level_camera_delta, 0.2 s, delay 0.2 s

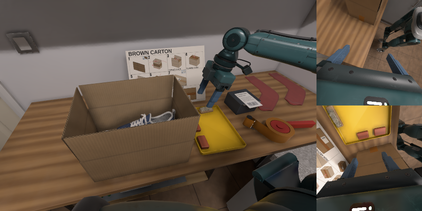R 176 338 422, -22 97 -5, 20 0 -98, 71. L -507 230 104, 53 81 24, 39 1 -92, 110. Base. Head -23 42. Camera 546, 0 67 74, 100 0 0

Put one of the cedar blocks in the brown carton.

R511607525501502499509 L500500500 B500500500
